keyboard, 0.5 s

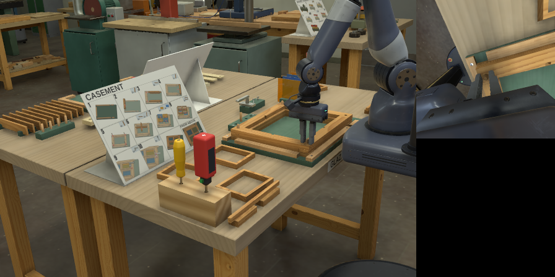R 292 571 1369, 1 100 1, -80 0 60, 17. Base. Camera 642, -2 38 93, 100 4 0

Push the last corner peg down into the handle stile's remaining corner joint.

> a24 r45 w39 z15
